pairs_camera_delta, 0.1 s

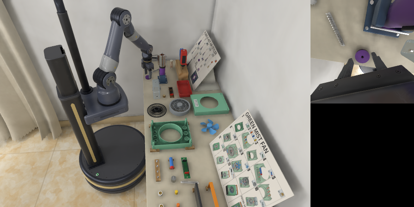R -55 -223 1672, 2 73 68, 51 58 -64, 57. Base. Camera 1764, -3 -73 -68

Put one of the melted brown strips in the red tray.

position x=-1 y=-28 z=-30 rotation rx=+3.4 ry=+6.2 rz=-2.4
